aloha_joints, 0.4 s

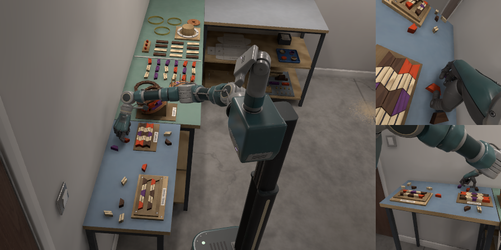R joints 36 52 -32 49 100 -74 -90, 536 -431 29, 1 2 -100, 45 89 2, 19, tips 16 23 106, 17 71 108, 6 44 74, -10 41 66, -22 39 59. Torso joints 826. Base. Camera 570 1023 1433, -18 -72 -67, -98 20 5
[0.636, 0.907, -0.567, 0.849, 1.741, -1.286, -1.563, 0.20, 0.016, 0.023, 0.106, 0.017, 0.071, 0.108, 0.006, 0.044, 0.074, -0.010, 0.041, 0.066, -0.022, 0.039, 0.059, 0.826, 0.000, 0.000, 0.000]

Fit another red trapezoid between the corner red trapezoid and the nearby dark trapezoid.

[0.654, 0.897, -0.573, 0.820, 1.732, -1.302, -1.587, 0.20, 0.016, 0.023, 0.106, 0.017, 0.071, 0.108, 0.006, 0.044, 0.074, -0.010, 0.041, 0.066, -0.021, 0.039, 0.059, 0.826, 0.000, 0.000, 0.000]
